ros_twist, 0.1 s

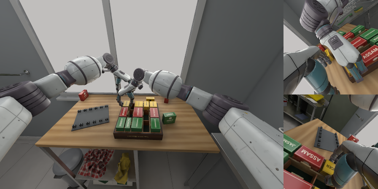R 778 138 987, -1 -1 -100, 1 100 -1, 42, tips 21 25 153, 30 87 155, 6 88 154. L 869 154 1051, 1 0 -100, 2 100 0, 90, tips 21 -2 154, 30 -113 155, 6 -113 155. Base. Head 2 32. Camera 222 3 1423, 85 3 -53, 3 -100 0

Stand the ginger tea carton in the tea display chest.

right_twist: {linear: {x: 0.009, y: 0.008, z: 0.016}, angular: {x: 0.00, y: 0.00, z: 0.00}}
right_gripper: {position: 0.042}
right_thumb: {thumb_x: 0.000, thumb_y: -0.012, thumb_z: -0.007}
right_index: {index_x: 0.000, index_y: 0.014, index_z: 0.002}
right_middle: {middle_x: 0.000, middle_y: 0.011, middle_z: 0.001}
left_twist: {linear: {x: 0.000, y: 0.000, z: 0.000}, angular: {x: 0.00, y: 0.00, z: 0.00}}
left_gripper: {position: 0.090}
left_thumb: {thumb_x: 0.000, thumb_y: 0.000, thumb_z: 0.000}
left_index: {index_x: 0.000, index_y: 0.000, index_z: 0.000}
left_middle: {middle_x: 0.000, middle_y: 0.000, middle_z: 0.000}
cmd_vel: {linear: {x: 0.000, y: 0.000}, angular: {z: 0.00}}
head: {pan: 0.00, tilt: 0.00}
